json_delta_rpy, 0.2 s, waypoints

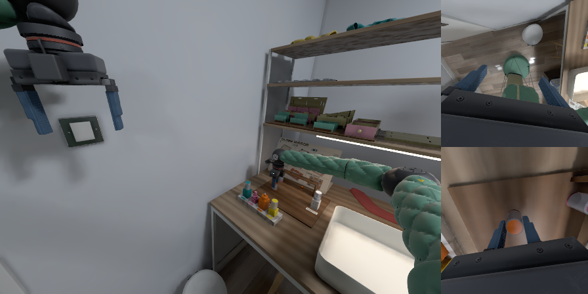R 846 -603 48, 1 1 -100, 51 -86 0, 35. L 498 153 563, 0 0 -100, 0 -100 0, 110. Base. Camera 151 -28 626, 90 -26 -35, -27 -96 0

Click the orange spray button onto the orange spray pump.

{"right": {"position": {"x": -0.1, "y": 0.6, "z": -0.8}, "rotation": {"roll": 0.0, "pitch": -0.1, "yaw": 0.0}, "grip": 0.41}, "left": {"position": {"x": 0.2, "y": 0.3, "z": 0.0}, "rotation": {"roll": -0.1, "pitch": -0.1, "yaw": 0.0}}, "base": {"forward": 0.4, "left": 0.0, "turn_left": 0.0}}
